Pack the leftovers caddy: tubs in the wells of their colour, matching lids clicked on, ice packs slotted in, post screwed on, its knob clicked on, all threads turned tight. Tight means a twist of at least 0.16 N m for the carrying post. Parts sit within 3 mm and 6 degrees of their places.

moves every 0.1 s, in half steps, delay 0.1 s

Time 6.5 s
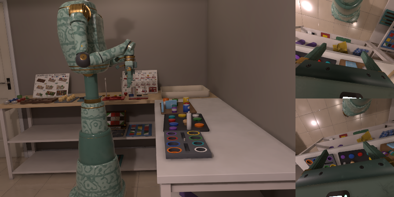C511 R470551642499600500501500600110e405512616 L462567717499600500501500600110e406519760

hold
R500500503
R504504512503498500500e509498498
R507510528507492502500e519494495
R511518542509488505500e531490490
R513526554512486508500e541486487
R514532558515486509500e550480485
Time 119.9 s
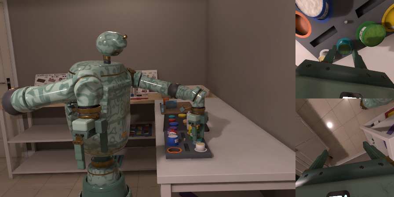C511 R456582421500600500535500594110e390540449 L558611544500600500575500566050e540561614

L478470530500536500500
L472484538501536502500
L470492542501536502500
L470498542501538502500
L469500541501538502500
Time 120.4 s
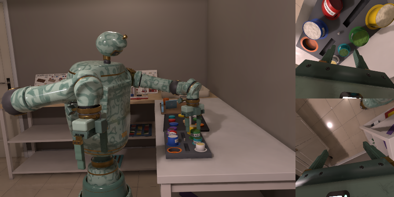C511 R456582422500600500535500594110e390540449 L551605553501600499592500539056e542560625

L470500542501536502500
L469502544501536502500e499514540
L469502544501536502500e496516539
L470502542503536500500e495512538
L467500542501538502500
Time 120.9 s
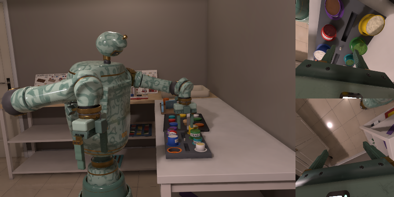C511 R456582422500600500535500594110e390540449 L544604564501600499600499505056e541564636

L467500542501538502500
L470500542501536502500
L472502541501536502500
L473500537500530500500
L479500528500524500500
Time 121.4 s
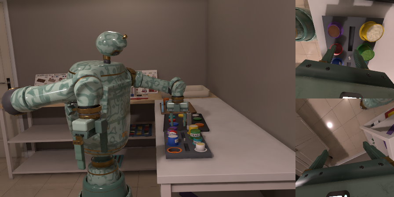C511 R456582422500600500535500594110e390540449 L535605575500600500596500471056e539565647

L488500517501516502500
L495500507
hold
hold
hold
hold
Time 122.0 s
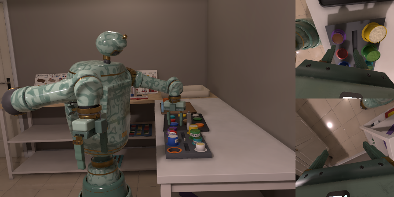C511 R456582422500600500535500594110e390540449 L533605578500600500593500462056e539566649

L497502497488500504500e489526514
L495506494476500509500
L496508495473500511500
L498508494473500511500
L496508493472500510500
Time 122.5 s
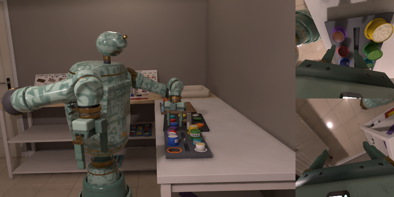C511 R456582422500600500535500594110e390540449 L533606577492598482593500462056e534575655

L496508493472500510500
L496508495473500511500e460546530
L496508495472500513500
L496508493472500510500
L496508493472500510500
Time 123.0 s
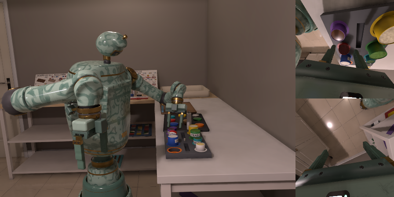C511 R456582422500600500535500594110e390540449 L532609575482589457593500462056e523586663

L495506494473500511500
L496504495473500511500
L498502494473500511500
L498500494473498511500
L497502497482500507500
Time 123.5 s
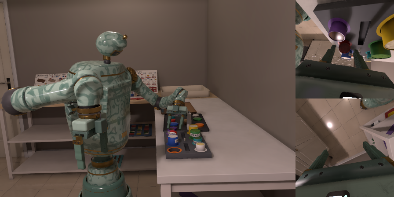C511 R456582422500600500535500594110e390540449 L531610574474573437593500462056e513594668

L500504500494500502500
L500502500
hold
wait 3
L498498501
hold
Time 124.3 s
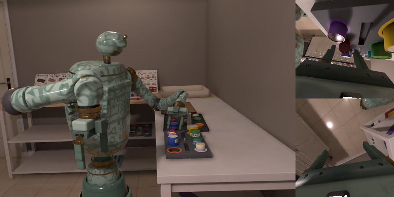C511 R456582422500600500535500594110e390540449 L531610574473571435593500462056e512594669

hold
hold
L495506491
L490512482e495518481
L488520476
L491524476
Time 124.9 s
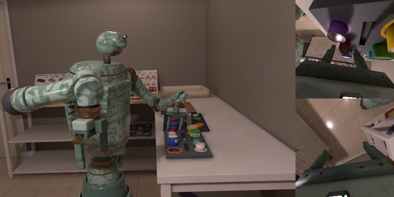C511 R456582422500600500535500594110e390540449 L530612571473571435593500462056e511597665

L492520481
L493514485
hold
L499502498
hold
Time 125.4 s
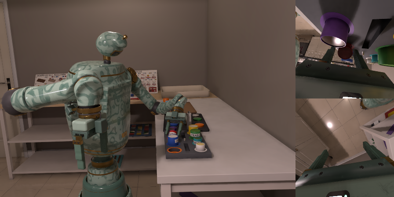C511 R456582422500600500535500594110e390540449 L528616567473571435593500462056e510600663

L500500500500500500460
L500498500500500500460
L500498500499500498460
L498498501499500498490
L498490501500500500490
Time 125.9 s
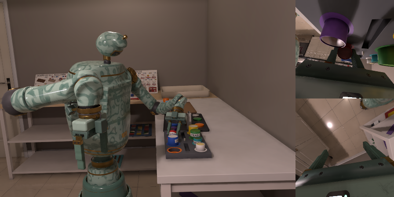C511 R456582422500600500535500594110e390540449 L528616567474571435593499462039e510600663

L498472501500500500490
L500458500
L500456500
L500466500
L498482501
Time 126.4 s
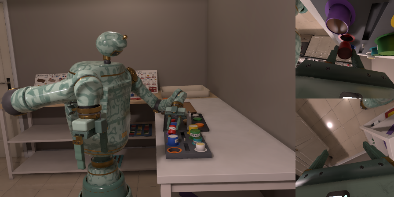C511 R456582422500600500535500594110e390540449 L528607567474571435593499462039e515596663

hold
hold
hold
L501498502512500496500
L501496504524500491500e535476482
L502492506530500489500
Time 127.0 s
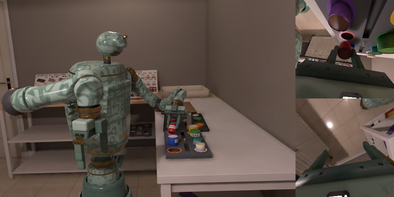C511 R456582422500600500535500594110e390540449 L528606567475575439593500462039e518593662

L502490506527500489500
L504488507527500489500
L502486509527500489500
L504484507528500490500
L504482507528500490500
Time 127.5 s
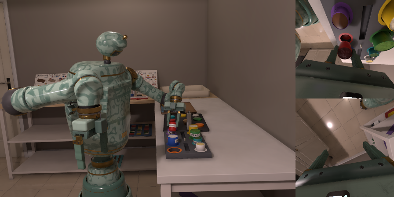C511 R456582422500600500535500594110e390540449 L529604569484590460593500462039e530581655

L504484507527500489500
L501486507527500489500
L501486507530500489500
L504488507530500489500
L504490507527500489500
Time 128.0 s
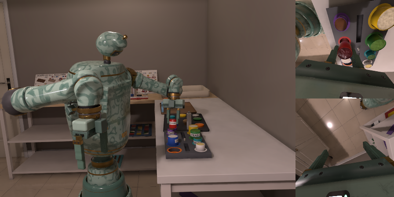C511 R456582422500600500535500594110e390540449 L530600571494599486593500463039e540566646

L504492507525500490500e517458463
L502494506515500493500
hold
hold
hold
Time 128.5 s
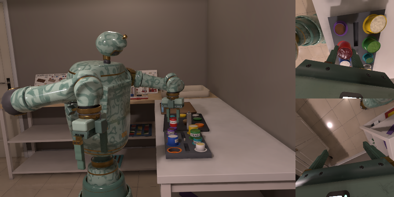C511 R456582422500600500535500594110e390540449 L530599572500600500593500463039e542560641

L494506487
L489514473
L486528470
L489540473500500500500
L490542485
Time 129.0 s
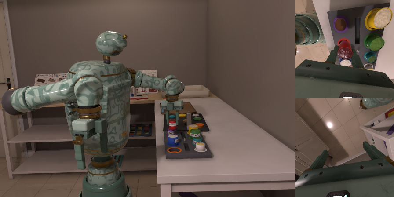C511 R456582421500600500535500594110e390540449 L528603567500600500593500463039e541565635

L496532495
L500518500
L500508500
hold
hold
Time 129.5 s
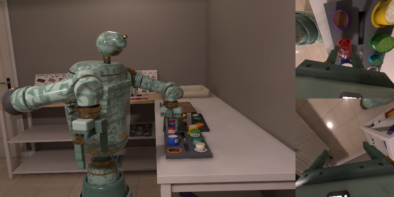C511 R456582422500600500535500594110e390540449 L528610565500600500593500463039e540569635

hold
L498508501
L497518500e492522499
L497520500
L498518501
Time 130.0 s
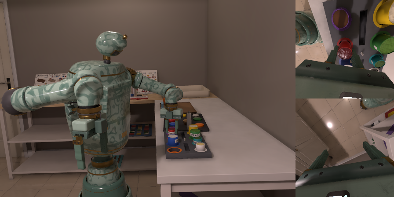C511 R456582422500600500535500594110e390540449 L527613565500600500593500463039e538572635

L498520501
L500520500
L500520500
L500518500
L498512501
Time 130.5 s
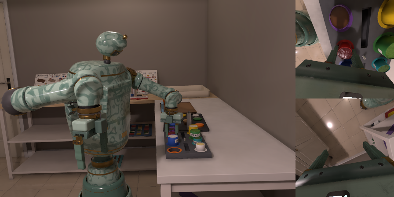C511 R456582422500600500535500594110e390540449 L527618565500600500593500463039e536576635

hold
hold
L498502501
L498500501500500500511
hold
hold
